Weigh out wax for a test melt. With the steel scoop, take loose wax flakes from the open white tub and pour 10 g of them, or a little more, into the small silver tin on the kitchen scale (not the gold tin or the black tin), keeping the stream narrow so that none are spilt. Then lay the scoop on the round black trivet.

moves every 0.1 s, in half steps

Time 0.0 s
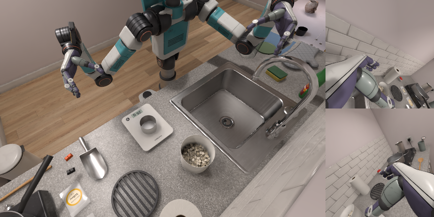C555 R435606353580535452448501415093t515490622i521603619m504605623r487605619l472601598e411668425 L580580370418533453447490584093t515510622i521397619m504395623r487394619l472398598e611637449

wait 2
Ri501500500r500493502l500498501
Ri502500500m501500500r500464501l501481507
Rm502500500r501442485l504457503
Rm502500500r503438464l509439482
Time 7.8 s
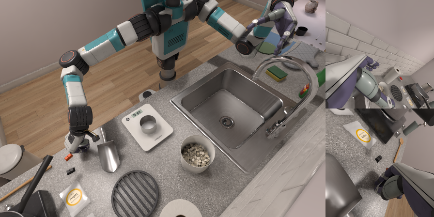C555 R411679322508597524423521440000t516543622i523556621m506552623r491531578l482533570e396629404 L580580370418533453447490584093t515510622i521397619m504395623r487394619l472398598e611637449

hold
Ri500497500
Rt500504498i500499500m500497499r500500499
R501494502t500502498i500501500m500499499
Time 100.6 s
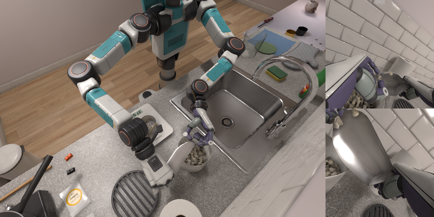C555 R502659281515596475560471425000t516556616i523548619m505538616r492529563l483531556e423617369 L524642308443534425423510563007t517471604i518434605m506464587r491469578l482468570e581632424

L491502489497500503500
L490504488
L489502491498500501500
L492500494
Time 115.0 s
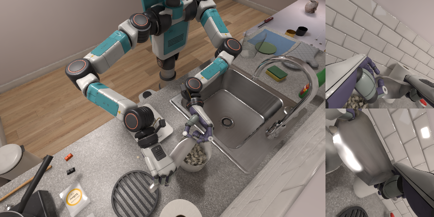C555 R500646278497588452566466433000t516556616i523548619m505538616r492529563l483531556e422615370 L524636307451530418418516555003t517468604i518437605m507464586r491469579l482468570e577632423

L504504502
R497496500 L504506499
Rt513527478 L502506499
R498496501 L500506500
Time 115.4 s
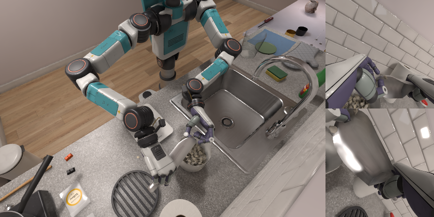C555 R499646278497588452566465433000t516556616i523548619m505538616r492529563l483531556e422615370 L525637306451530418418516555003t517468604i518437605m507464586r491469579l482468570e577632423

L501506502
R501496502 L501506502
L500506500
R503496503 L501506502
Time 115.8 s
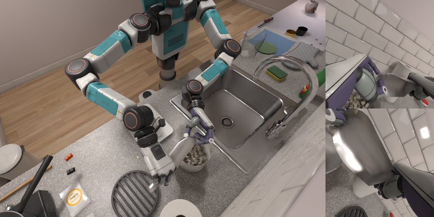C555 R499646278497588452566465433000t516556616i523548619m505538616r492529563l483531556e421615370 L525639306451530418418516555003t517468604i518437605m507464586r491469579l482468570e577634423

R501496502 L500506500
L500506500e499496498
L497506500
R498498501 L497506500
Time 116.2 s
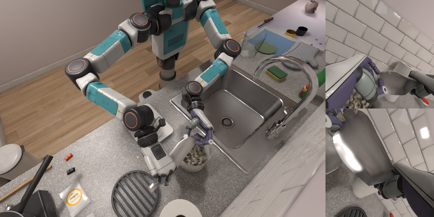C555 R500645278497588452566465433000t516556616i523548619m505538616r492529563l483531556e422615370 L525640306451530418418516555003t517468604i518437605m507464586r491469579l482468570e577633423

L497506500
R498496501 L497506500
R501494502 L496506498
L496504498
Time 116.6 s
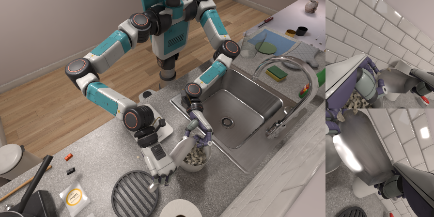C555 R500645278497588452566466433000t516556616i523548619m505538616r492529563l483531556e422615370 L524642305451530418418516555003t517468604i518437605m507464586r491469579l482468570e576634423

L494504500
R498496501 L497506500
R503498500 L499506498
R503496500 L497504497
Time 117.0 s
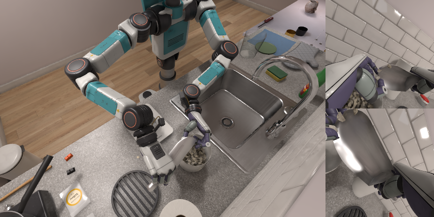C555 R499645278497588452566466433000t516556616i523548619m505538616r492529563l483531556e421615370 L523644305451530418418516555003t517468604i518437605m507464586r491469579l482468570e574635423

L496504498
R498496501 L496506498
L497506500
R497496503 L498504501
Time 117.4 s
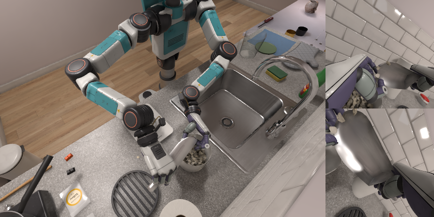C555 R500644278497588452566466433000t516556616i523548619m505538616r492529563l483531556e422615370 L522645304451530418418516555003t518468604i518437605m507464586r491469579l482468570e573636423

L502504499
R498496501 L503506497
R501496502 L504506499
R501494502i493481489l500500501 L504504499
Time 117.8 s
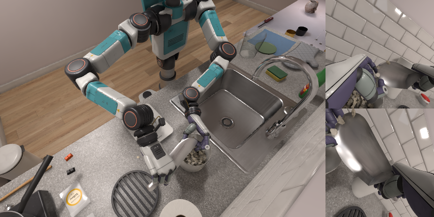C555 R499644278497587452566465433000t516556616i523548619m505538616r492529563l483531556e422614370 L523646304451530418418516555003t518468604i518437605m507464586r491469579l482468570e573637423

hold
hold
Ri493480488 L500498500
hold
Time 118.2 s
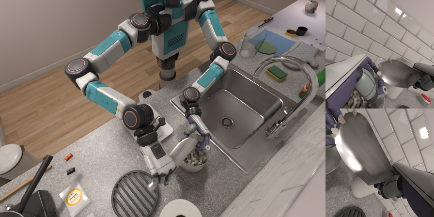C555 R499644278497588452566465433000t516556616i524548619m505538616r492529562l482531556e422614370 L523647304451530418418516555003t518468604i518437605m507464586r491469579l482468570e573637423

hold
L502500506498500501500
L506500510497502503500
L510500515495502504500
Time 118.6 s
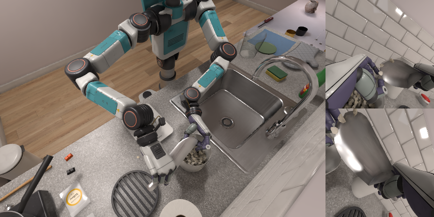C555 R499644278497588452566465433000t516556616i523548619m505538616r492529563l482531556e422614370 L524647305450529418418516555003t518468604i518437605m507464586r491469579l482468570e574638424

Ri493481489 L508496519493502504500e522510510
L507492518490502506500e520512512
L506490516488502507500e516514513
L506490513491502508500e512514511
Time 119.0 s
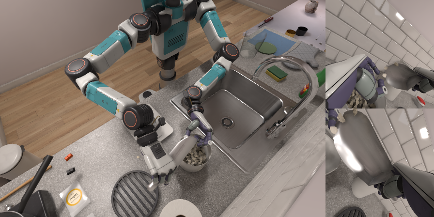C555 R499644278497588452566465433000t516556616i524548619m505538616r492529563l482531556e422614370 L526645308448521417418516555003t517468604i518437605m507464586r491469579l482468570e578640426

Ri493480488 L503490510492502506500
hold
hold
Ri493481489
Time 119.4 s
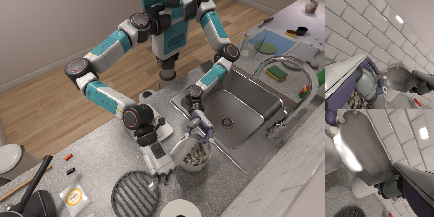C555 R499644278497588452566466433000t516556616i523548619m505538616r492529563l482531556e422614370 L526644309447517417418516555003t517468604i518437605m507464586r491469579l482468570e579642427

L500500503
L498498501
L494496500503500497500
R500498500i493480488 L491496495505500496500
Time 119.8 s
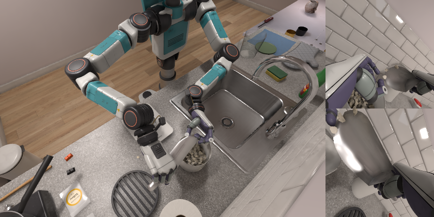C555 R500644279497588452566465433000t516556616i524548619m505538616r492529563l482531556e422614370 L526644309447517417418516555003t517468604i518437605m507464586r491469579l482468570e579642427

R497500500 L486498493
R498498501 L486498499502500499500
Ri493481489 L485498504
L490498506
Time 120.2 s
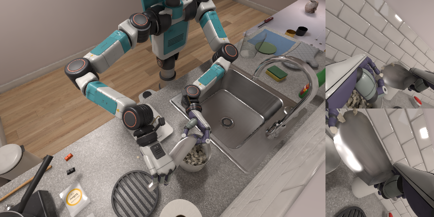C555 R499644278497588452566465433000t516556616i523548619m505538616r492529563l482531556e421614370 L523644308448520417418516556003t517468604i518437605m507464586r491469579l482468570e577641426

L492500506
R501498502 L492500506
Ri493480488 L491500505
L490498506
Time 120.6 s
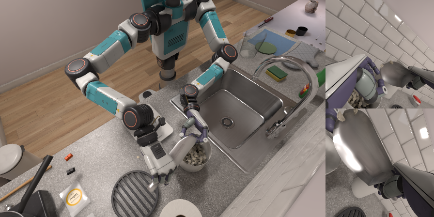C555 R499644278497588452566465433000t516556616i524548619m505538616r492529563l482531556e422614370 L521644309448520417418516555003t517468604i518437605m507464586r491469579l482468570e576642426

L490498506
Ri493481489 L490500506e497496497
L488500507
L488498507
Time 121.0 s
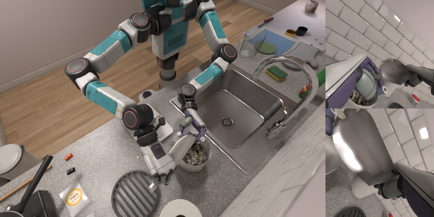C555 R500644278497588452566465433000t516556615i523548619m505538616r492529563l482531557e422614370 L519644311448520417418516555003t517468604i518436605m507464586r491469579l482468570e576641426

Ri493480488 L492502509
L499506511
L509506511
L516502510
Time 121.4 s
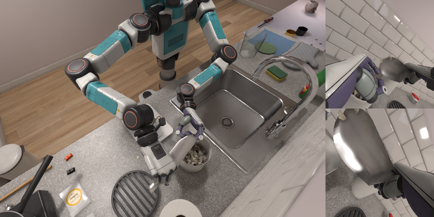C555 R500644278497588452566466433000t516556615i523548619m505538616r492529563l482531557e422614370 L519645313448520417418516555003t517468604i518436605m507464586r491469579l482468570e576643427

Ri493481489 L521492506502498499500
L523482499
R500498500 L526478491502500499500
R502498499i493480488 L529478488503500497500e520474496
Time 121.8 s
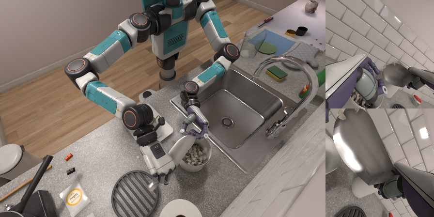C555 R499644278497588452566466433000t516556615i524548619m505538616r492529563l482531557e421614370 L523643313448521417418516555003t517468604i518436605m507464586r491469579l482468570e580641427

R501498502 L526476491e517472496
L518478490502500499500
Ri493481489 L507484489
L492490491
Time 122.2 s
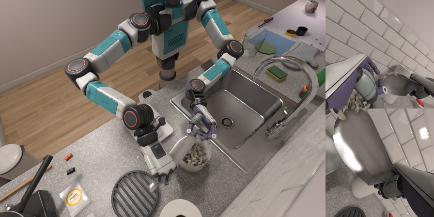C555 R500644278497588452566465433000t516556615i523548619m505538616r492529563l482531557e422614370 L528638310449523417418516555003t517468604i518436605m507464586r491469579l482468570e582637426

L486496496
Ri493480488 L486498502
L488500505
L491500505
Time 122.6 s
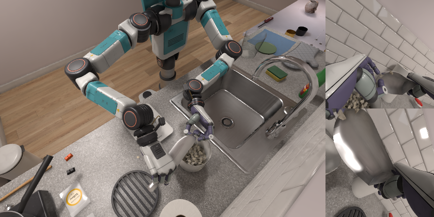C555 R499644278497588452566465433000t516556615i523547619m505538616r492529563l482531557e421614370 L525638310449523417418516555003t517468604i518436605m507464586r491469579l482468570e580637425

R500498500i493481489 L491502505
L490502506
L490500506
Ri493480488 L491500505
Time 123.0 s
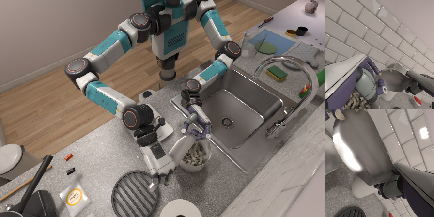C555 R499644278497588452566466433000t516556615i524548619m505538616r492529563l482531557e422614370 L523639310449523417418516555003t517468604i518436605m507464586r491469579l482468570e579637425

L488500505
L487500506
Ri493481489 L486500509
L488500510e500496497
